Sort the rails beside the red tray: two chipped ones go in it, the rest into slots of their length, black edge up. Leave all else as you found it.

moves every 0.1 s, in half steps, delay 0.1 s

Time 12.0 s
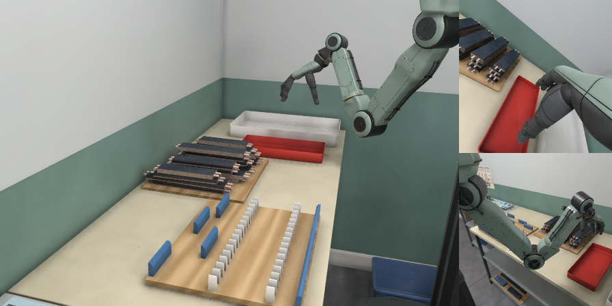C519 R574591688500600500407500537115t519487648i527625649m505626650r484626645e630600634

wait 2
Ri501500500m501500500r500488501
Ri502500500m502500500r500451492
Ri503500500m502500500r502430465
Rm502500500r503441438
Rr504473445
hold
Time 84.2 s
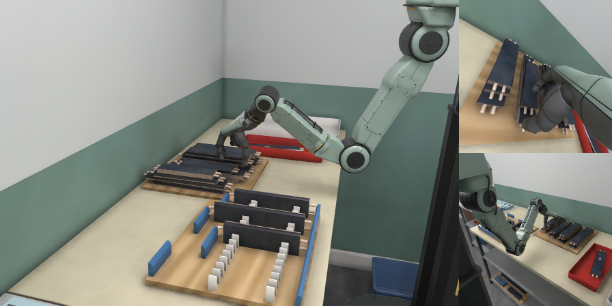C519 R505629612504600505427499568075t519509649i531603650m509603650r487548579e603616587

R461500583499576504500
R462498581499576504500
R465498576501570504500
R467498568501564504500
R470498563501560504500
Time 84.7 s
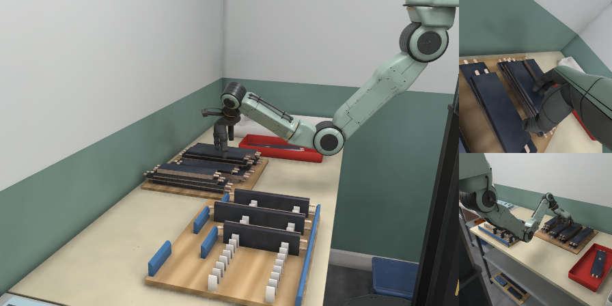C519 R495629634502600501488499599075t519509649i531603650m509603650r487548579e583603592

R474498557501552502500
R481498543501540502500
R487498528501526502500
R494498515500514500500
hold
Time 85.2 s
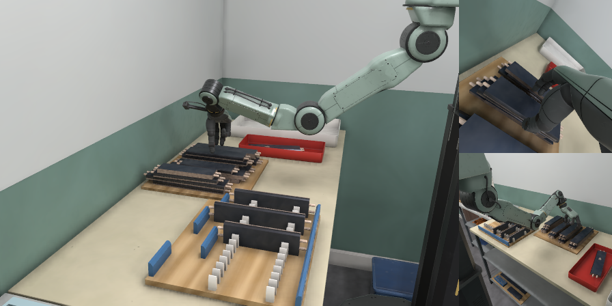C519 R489628646501600501527499596075t519509649i531603650m509603650r487548579e568588599

hold
hold
R500502498t500501500m500499500
R503508495500502502500t500502500
R504516491t500506500i500498500m500497499r500500499
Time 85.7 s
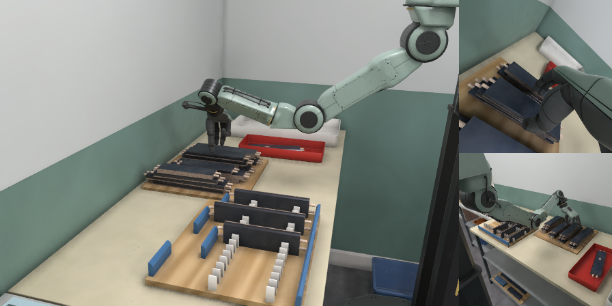C519 R489629646501600500528499596074t519509649i531603650m509602650r487548579e567587599

R504522493t500502500i500499500m500498500r500500501
R502526499t500502500i500499500m500498500r500500501
R500524500t500499500i500498500m499500500r500500501
R500516500
R500508500i500499500
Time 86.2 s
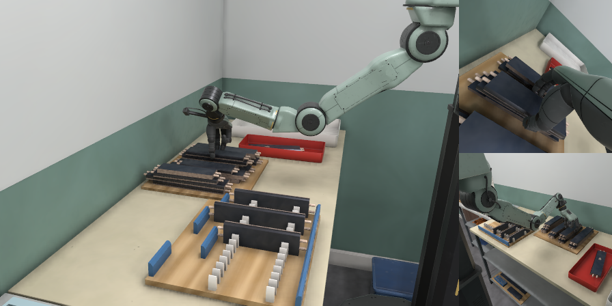C519 R489635644500600500529500596069t520513649i531601650m508600650r487548580e569589599

hold
Rm501500500
hold
Rt500502500i500498500m500498500
R500498500502502500500t500505500i500495500m500495500
hold
R502500500t500504500i500495500m500495500
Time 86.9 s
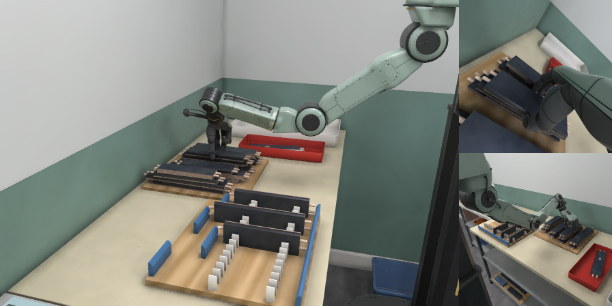C519 R489635645500600501529499596065t520514649i531598650m508598650r487548580e569589599

Rt500504500i500495500m500495500
Rt500504500i500495500m500495500
Rt499500500i500499500m500499500
Rt500507499i500498499m500498499r500500498
Rt501515498i499495499m500495498r500500496
Rt502519497i499492499m500492498
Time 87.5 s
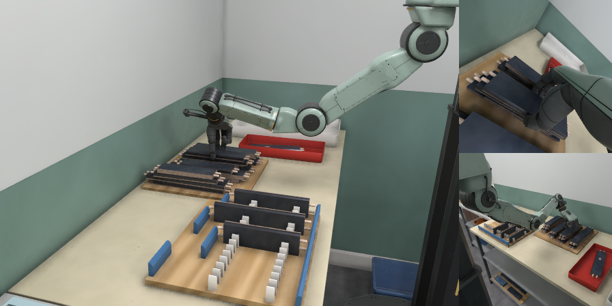C519 R490635645500600501530499595057t519517649i531593650m508593650r487548580e569589599

R500498500r500500496
R500494500t501518498i499490499m500490498r500500497
R502488500r500500497
R509484504500494500500r500500497
R521486513500488500500
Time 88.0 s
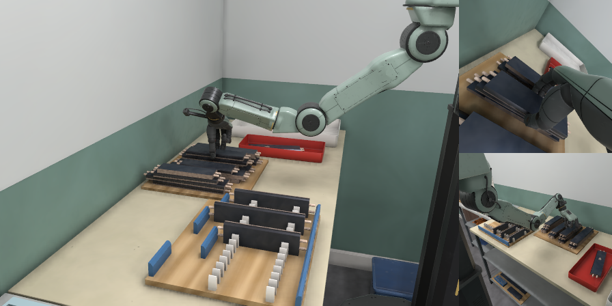C519 R490634645500600501530499595055t520518649i530592650m509592649r487548574e569589599

R539490524500480500500t501519497r500501497
R554494532500472500500
R563498536500468500500r500501497
R569500539500466500500
R572500542500464500500r500501498
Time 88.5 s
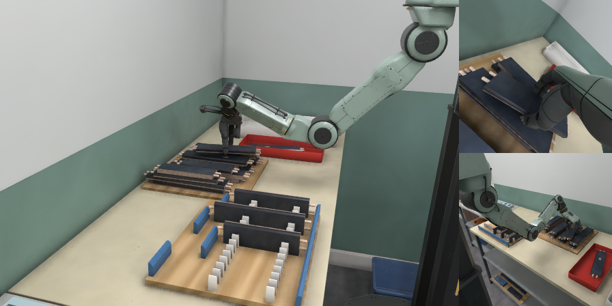C519 R501632652499600501508499600055t520518649i530592650m509592649r487549570e583602601

R581500547500458500500
R594500554500452498500m499491498r500502499
R601502558500448498500
R601502560500448500500
R597502557500450500500
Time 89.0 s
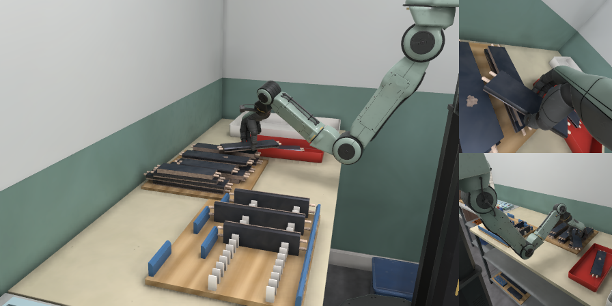C519 R525632665500600500466499594055t520518649i530592650m508592649r487551567e608616604

R592500553500452500500
R590502553500454500500
R588504552500454500500
R589504550500454500500
R588504552500454498500
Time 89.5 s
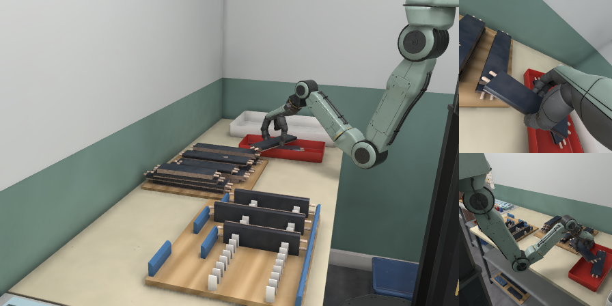C519 R551633680499600500427499568055t520518649i530592650m508592649r487552567e626621608

R588506552500454498500
R575508545500460500500
R561510536500468500500
R540514522500480498500
R520518511500490498500
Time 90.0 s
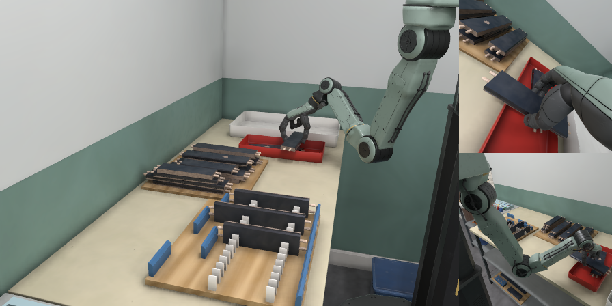C519 R573635693498600500406498534055t520518649i530592650m508592649r487552567e633619617

R505516503
R500510500
R500506500
hold
hold
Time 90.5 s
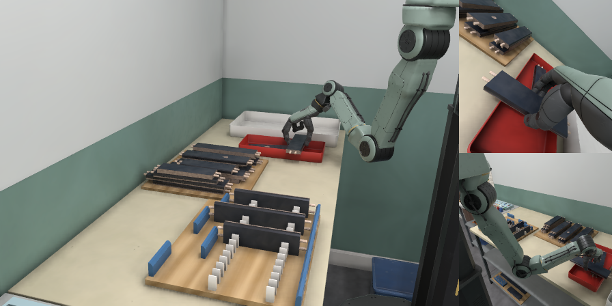C519 R576639695499600500405499530055t520518649i530592650m508592649r487552567e634619618

Rt500515498i500493499m500493499
R502500500t500506500i500497500m500497500
R502498500501498502500t500499500i500501500m500501500
R502496499502498509500
R507494498507500520500i500501500
R511494498510500533500t500499500i500501500m500501500
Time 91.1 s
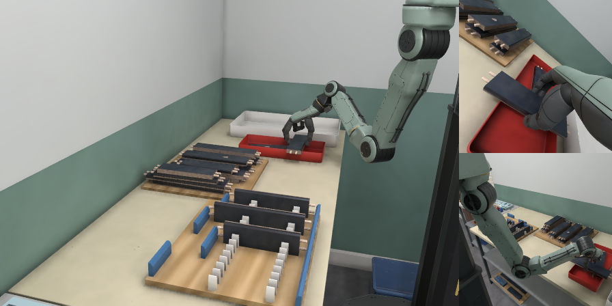C519 R576638695494600501405494529058t519516649i530594650m508594650r487552567e635620617

R514498495513500540500t500498500i500503500m500503500
R515500496513500540500t500496500i500504500m500505500r500499503
R509500498506500526500t500497500m500504500r500497507
R502502500502502509500i500502500m500502500r500497508
Rr500498508
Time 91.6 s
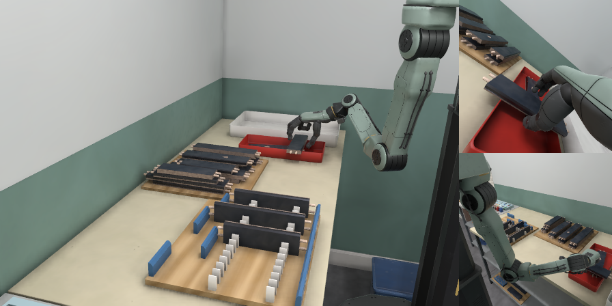C519 R578637694465593510411464528066t519513649i530598650m508599650r487549572e642623606

hold
R502500499500500502500t500503500i500498500m500498500r500500504
R511502497504500515500t500506500i500495500m500495500
R519506496509500531500t500509500i500491500m500492500
R522512495511500538500t500510500i500495500m500490500
